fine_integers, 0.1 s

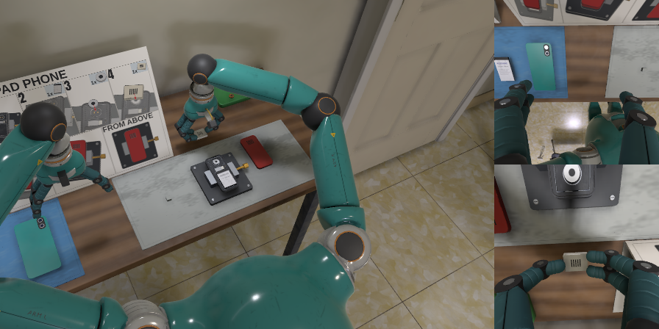R 580 -76 35, 0 1 -100, -6 100 1, 27, tips 0 -24 130, 12 21 131, -12 21 131. L 417 278 159, 0 0 -100, 0 -100 0, 126, tips 0 75 145, 12 -74 147, -12 -74 147. Base. Camera -165 240 1001, 50 -33 -80, -42 -90 10
58031,-7648,3531,987,-31354,-173,2742,0,-2388,12966,1151,2069,13066,-1152,2060,13068,41687,27759,15854,-31415,4,3,12610,0,7514,14544,1152,-7404,14655,-1151,-7404,14655,0,0,0

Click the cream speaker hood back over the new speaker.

54634,-7837,5131,984,-31337,-156,1268,0,-1693,12652,1151,1633,12869,-1151,1467,12856,41676,27747,15824,-31416,1,8,12610,0,7515,14544,1151,-7404,14655,-1152,-7404,14655,-4,2,1
